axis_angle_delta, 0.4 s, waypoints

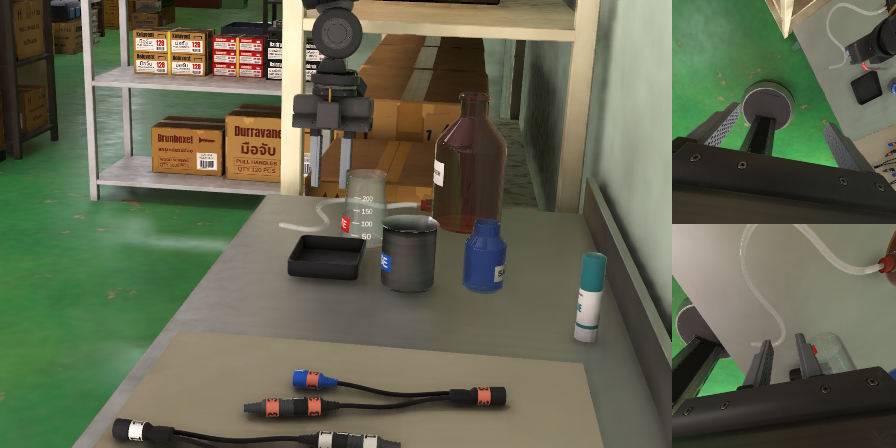R 588 -252 71, -10 -9 -99, 68 -74 0, 30. L 453 -65 352, 0 0 -100, 0 -100 0, 110. Camera -239 -1341 429, 58 76 -30, 80 -60 3

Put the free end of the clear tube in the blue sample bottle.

right position: -0.8 -0.4 -5.8
left position: 0.0 0.0 0.0
